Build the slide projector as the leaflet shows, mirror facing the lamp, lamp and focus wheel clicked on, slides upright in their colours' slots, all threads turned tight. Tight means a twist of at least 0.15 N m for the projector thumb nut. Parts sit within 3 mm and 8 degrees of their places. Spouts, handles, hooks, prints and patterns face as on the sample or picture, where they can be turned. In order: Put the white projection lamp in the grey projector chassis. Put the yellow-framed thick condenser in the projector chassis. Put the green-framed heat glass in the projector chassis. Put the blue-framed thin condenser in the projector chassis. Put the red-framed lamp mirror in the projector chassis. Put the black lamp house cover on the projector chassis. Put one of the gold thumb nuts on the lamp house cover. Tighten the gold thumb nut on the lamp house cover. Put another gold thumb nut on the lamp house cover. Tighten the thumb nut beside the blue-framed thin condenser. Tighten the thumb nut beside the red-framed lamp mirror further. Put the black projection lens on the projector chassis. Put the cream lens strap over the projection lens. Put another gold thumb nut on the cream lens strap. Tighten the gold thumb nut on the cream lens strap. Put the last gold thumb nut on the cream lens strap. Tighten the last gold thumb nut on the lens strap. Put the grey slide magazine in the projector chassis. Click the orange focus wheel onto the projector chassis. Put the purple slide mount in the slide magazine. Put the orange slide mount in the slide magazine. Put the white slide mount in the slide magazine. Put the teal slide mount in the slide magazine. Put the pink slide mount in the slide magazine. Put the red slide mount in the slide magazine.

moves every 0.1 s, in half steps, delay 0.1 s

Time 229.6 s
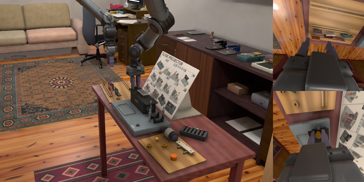C524 R499658621500600500595500530022e526554558 L459645690500600500528500404059e401526694

R501500498500608500500
R501500498500610500500e464522466
R501500498500610500500
R501500498500608500500
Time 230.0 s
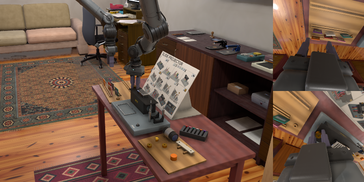C524 R499658621500600500582500442022e517561548 L459645690500600500528500404059e401526694

R501500498500608500500
R501500498500610500500
R501500498500610500500e458514476
R501500498500610500500
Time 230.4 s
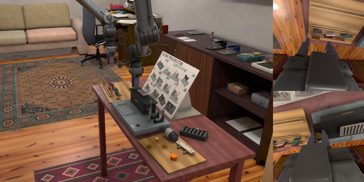C524 R499658621500600500524500403022e509564542 L459645690500600500528500404059e401526694

R501500498500610500500
R501500498500606500500
R501500498500594500500
R501500498500574500500e476502495
